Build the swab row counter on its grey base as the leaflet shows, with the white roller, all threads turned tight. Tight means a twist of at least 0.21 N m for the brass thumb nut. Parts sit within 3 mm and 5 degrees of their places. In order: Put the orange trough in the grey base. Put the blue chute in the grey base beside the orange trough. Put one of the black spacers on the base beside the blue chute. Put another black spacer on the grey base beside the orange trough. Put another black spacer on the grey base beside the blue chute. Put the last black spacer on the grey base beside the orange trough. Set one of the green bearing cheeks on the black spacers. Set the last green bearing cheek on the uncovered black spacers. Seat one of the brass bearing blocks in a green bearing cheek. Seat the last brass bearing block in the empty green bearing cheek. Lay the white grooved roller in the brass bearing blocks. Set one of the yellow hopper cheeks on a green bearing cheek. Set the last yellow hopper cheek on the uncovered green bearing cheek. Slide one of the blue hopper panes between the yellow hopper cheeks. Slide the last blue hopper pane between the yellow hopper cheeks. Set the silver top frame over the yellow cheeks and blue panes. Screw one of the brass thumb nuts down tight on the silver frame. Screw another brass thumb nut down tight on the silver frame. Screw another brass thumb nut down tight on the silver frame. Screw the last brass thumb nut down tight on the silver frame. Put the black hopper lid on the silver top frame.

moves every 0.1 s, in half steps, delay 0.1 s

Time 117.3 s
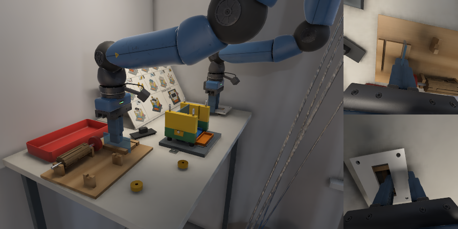C520 R547579480500600500451500413033e608500432 L463573394500600500457500410003e528492354

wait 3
L500478500
L500454500
L500430500
L503410501500502500500
L518404504497514499500
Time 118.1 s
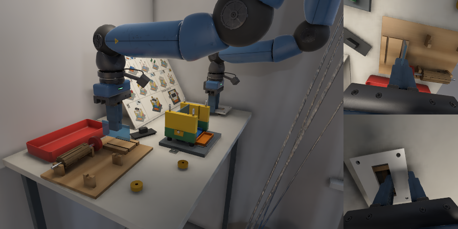C520 R547579480500600500451500413033e608500432 L463558394499600500457500410003e531494352

L537414510496530500500
L557438518494546501500
L575462522492560502500
L583476524491568505500
L583484524494568505500
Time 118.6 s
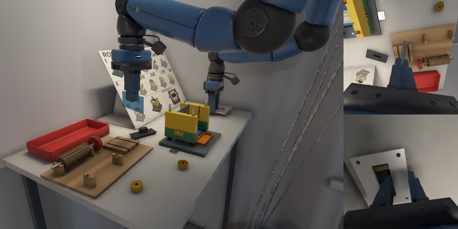C520 R547579480500600500451500413033e608500432 L479543399495600495421493439003e542497350

L583488524494568505500
L582488527495568507500
L580488528497568506500
L582488527497568506500
L582486527499566507500
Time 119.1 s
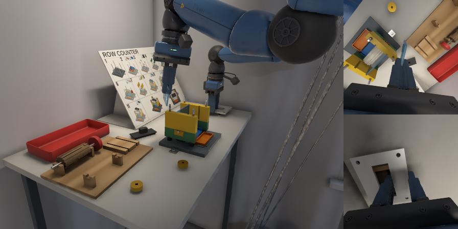C520 R547579480500600500451500413033e608500432 L502539406485599497401485501003e554499343

L579490526501564506500
L572510525501560506500
L561530522501550506500
L536538513502530504500
L512538505
